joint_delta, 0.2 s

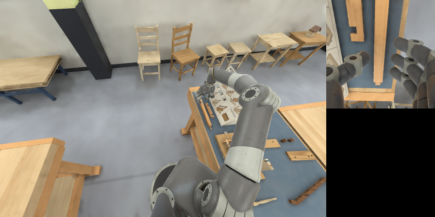R joints -8 67 34 64 -56 70 -111, 693 302 74, 0 0 -100, -72 70 0, 36, tips 0 -31 176, 30 29 178, 0 29 178, -30 29 178. Torso joints 873. Base. Camera -5 200 868, 42 33 -84, 62 -78 0

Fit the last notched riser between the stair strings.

R500501500501500497502499t500500500i500500500m500500500r500500500 B500500500
